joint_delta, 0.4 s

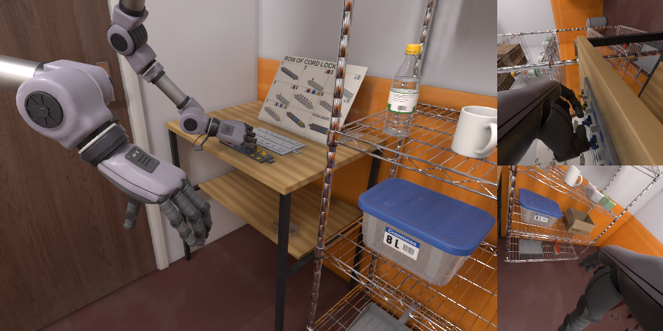R joints -58 0 137 0 -42 0, 167 -271 969, 0 0 -100, 100 0 0, 96, tips 15 -12 123, 26 105 124, 5 106 125, -16 106 122, -40 102 103. L joints -37 21 75 -157 -31 119, 247 368 830, 61 61 -51, -75 64 -14, 4, tips 16 -32 109, 22 -59 110, 5 -43 72, -11 -40 65, -27 -38 58. Torso joints 638. Base. Camera 331 -655 1273, -9 89 -45, 100 9 -1

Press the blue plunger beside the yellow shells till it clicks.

R500499500500500499500t500500500i500500500r500500500 L487507524522511489499t500499500i500500500m500500501r500500501l500500502 B500500500
